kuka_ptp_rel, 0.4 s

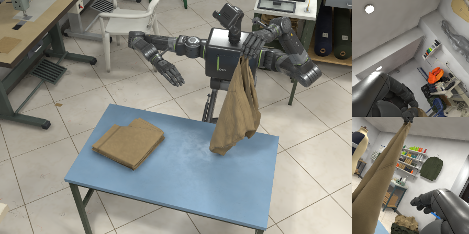R joints 93 90 -60 126 129 -32 -13, 430 -211 355, 32 60 -73, 58 49 65, 96, tips 15 -12 123, 21 106 124, 4 106 125, -13 107 122, -28 104 102. L joints 123 31 -44 89 63 -73 31, 541 99 653, 68 -36 -64, -56 30 -77, 0, tips 18 -49 121, 22 -61 126, 4 -54 125, -12 -51 122, -28 -53 109. Torso joints 172. Base. Camera 1862 186 1565, -69 -20 -70, -27 96 -1

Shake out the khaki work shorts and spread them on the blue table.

R: PTP_REL {A1 -0.64, A2 -5.90, A3 -0.53, A4 -6.55, A5 0.98, A6 -5.22, A7 5.74}
L: PTP_REL {A1 -2.87, A2 0.33, A3 5.43, A4 -3.26, A5 12.29, A6 2.59, A7 -11.31}
L: GRIP(0.2)
